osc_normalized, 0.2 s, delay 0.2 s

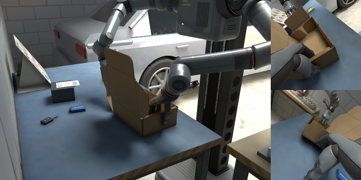R 472 -182 874, 0 14 -99, 8 99 14, 96, tips 16 -13 122, 29 106 123, 6 106 125, -18 107 121. L 461 200 842, -1 10 -99, -11 99 10, 6, tips 17 -41 123, 25 -61 124, 6 -65 123, -14 -66 119. Base. Camera 975 833 1306, -49 -79 -38, -85 53 -1

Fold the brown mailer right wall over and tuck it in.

[-0.002, 0.145, 0.067, 0.030, -0.002, -0.001, -1.00, 0.000, 0.000, 0.000, 0.000, 0.000, 0.000, 0.000, 0.000, 0.000, 0.000, 0.000, 0.000, 0.000, 0.000, 0.000, 0.000, 0.000, 0.000, 1.00, 0.000, 0.000, 0.000, 0.000, 0.000, 0.000, 0.000, 0.000, 0.000, 0.000, 0.000, 0.000, 0.000, 0.000, 0.000]
